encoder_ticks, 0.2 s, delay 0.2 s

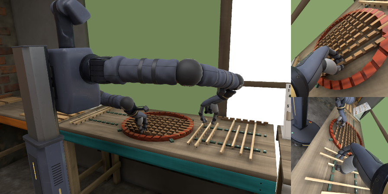R joints 87 76 -101 68 131 -84 -105, 449 -499 915, 0 0 -100, 0 100 0, 24, tips 15 27 124, 23 67 126, 6 67 126, -10 40 66, -21 39 59. L joints 50 -7 -94 97 12 -108 105, 378 -135 805, 5 0 -100, -98 -18 -5, 7, tips 15 -36 124, 24 -58 126, 7 -58 125, -9 -40 61, -20 -38 55. Torso joints 691. Base. Camera -452 -877 1269, 74 63 -23, 64 -77 -4
3036,2913,895,2824,3544,1093,857,24,15,27,124,23,67,126,6,67,126,-10,40,66,-21,39,59,2612,1972,975,3147,2179,814,3248,7,15,-36,124,24,-58,126,7,-58,125,-9,-40,61,-20,-38,55,691,0,0,2048

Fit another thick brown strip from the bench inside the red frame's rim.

3036,2912,895,2824,3544,1092,857,25,15,27,125,23,66,126,6,67,126,-10,40,65,-21,39,59,2612,1971,975,3147,2180,814,3249,10,15,-33,124,25,-60,126,7,-60,125,-10,-40,61,-20,-39,55,691,0,0,2048
